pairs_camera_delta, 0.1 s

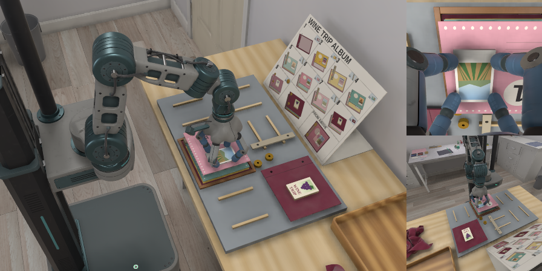R 55 52 1331, 1 67 74, 41 -68 61, 64, tips 0 -41 157, 42 0 157, 0 42 157, -41 0 157. Base. Camera 1111, 0 -67 -74

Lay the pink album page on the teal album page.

position x=+0 y=+2 z=+2 grip=-15 thumb thumb_x=+0 thumb_y=+28 thumb_z=-11 index index_x=-42 index_y=+0 index_z=-20 middle middle_x=+0 middle_y=-42 middle_z=-20 ring ring_x=+42 ring_y=+0 ring_z=-21 | base forward=+0 left=+0 turn_left=+0.0
